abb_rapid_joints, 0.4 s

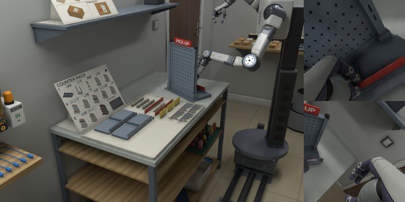R joints 122 14 -94 119 84 -90 108, 417 33 463, 0 0 -100, 100 -7 0, 32, tips 15 23 124, 23 71 125, 6 70 125, -10 40 66, -21 39 60. L joints 23 24 -36 88 -6 -84 76, 574 267 59, 1 4 -100, -71 -70 -3, 0, tips 15 -41 124, 25 -53 126, 6 -54 125, -10 -42 56, -21 -39 54. Torso joints 833. Base. Camera 518 2266 791, 16 -90 -40, -98 -17 -2
T_ROB_R: MoveAbsJ [122.1,14.0,-94.3,118.9,83.9,-89.9,108.4], vmax, fine, tool0;
T_ROB_R: g_MoveTo 32.0;
T_ROB_R: Set_thumb [14.9,23.5,124.1];
T_ROB_R: Set_index [23.5,70.6,125.1];
T_ROB_R: Set_middle [5.9,70.4,125.1];
T_ROB_R: Set_ring [-9.7,40.2,65.7];
T_ROB_R: Set_little [-21.3,39.3,59.8];
T_ROB_L: MoveAbsJ [22.7,24.3,-35.9,87.7,-5.7,-84.4,76.1], vmax, fine, tool0;
T_ROB_L: g_MoveTo 0.0;
T_ROB_L: Set_thumb [15.2,-40.6,124.0];
T_ROB_L: Set_index [24.6,-52.8,125.6];
T_ROB_L: Set_middle [5.9,-53.5,125.1];
T_ROB_L: Set_ring [-10.0,-42.1,56.4];
T_ROB_L: Set_little [-20.9,-38.9,53.7];
Set_torso [833.2];
Set_base [0.0,0.0,0.0];

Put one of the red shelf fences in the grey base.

T_ROB_R: g_MoveTo 32.3;
T_ROB_R: Set_thumb [14.8,23.6,124.1];
T_ROB_R: Set_index [23.5,70.5,125.1];
T_ROB_R: Set_middle [5.7,70.3,125.2];
T_ROB_R: Set_little [-21.1,39.3,59.9];
T_ROB_L: MoveAbsJ [21.6,24.7,-35.5,88.1,-6.1,-82.2,77.4], vmax, fine, tool0;
T_ROB_L: g_MoveTo 0.4;
T_ROB_L: Set_thumb [18.0,-59.5,116.0];
T_ROB_L: Set_index [21.6,-42.7,121.5];
T_ROB_L: Set_middle [5.3,-43.9,120.2];
T_ROB_L: Set_ring [-10.2,-42.3,55.8];
T_ROB_L: Set_little [-20.2,-38.8,54.0];
Set_base [0.0,0.1,0.0];
